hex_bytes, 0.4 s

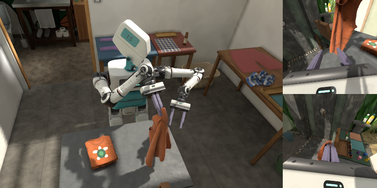R 151 769 671, 35 49 -79, -91 0 -41, 3. L 278 997 769, -26 44 -86, -96 -1 28, 60. Base. Camera 2069, 4 68 73, 100 -6 0

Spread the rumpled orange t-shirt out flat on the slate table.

800800800800800800F5A738A247F472D93287A883800800800
